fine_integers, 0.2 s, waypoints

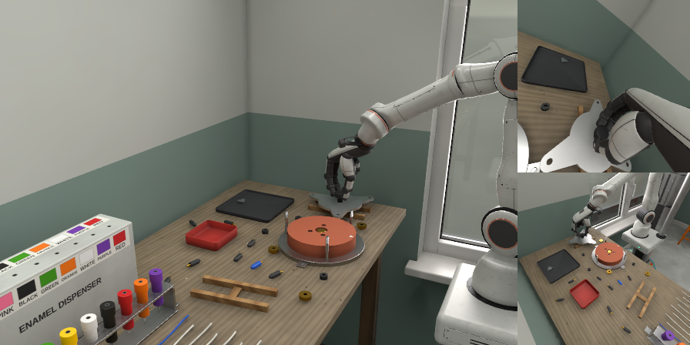R 568 -188 66, -1 2 -100, 84 -54 -2, 24, tips 21 45 176, 34 90 178, 8 91 177, -15 60 79, -31 59 72. Base. Camera 47 1217 648, 48 -81 -33, -86 -50 -1
56837,-18811,6603,-27419,-14931,-24,2406,2147,4535,17606,3404,9019,17769,819,9124,17741,-1456,6016,7946,-3117,5920,7229,0,0,0

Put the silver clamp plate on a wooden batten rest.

56804,-18790,5749,-27508,-14972,-25,946,2657,8822,15723,2985,6768,16965,757,6928,16738,-1485,6062,7907,-3053,5911,7223,0,4,-1
